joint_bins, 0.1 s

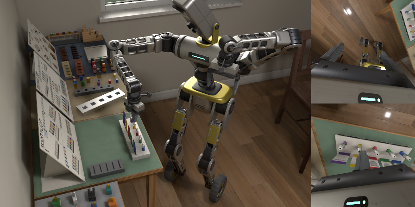R joints 90 45 -103 104 -94 78 -104, 434 -188 895, 1 -1 -100, 29 96 0, 0. L joints -16 137 44 110 138 -90 45, 337 221 1191, 0 0 -100, 0 -100 0, 110. Torso joints 418. Base. Camera 1532 627 2015, -68 -43 -60, -53 85 0

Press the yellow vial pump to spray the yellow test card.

126 129 127 128 126 126 128 0 128 128 128 128 128 128 128 255 128 128 128 128
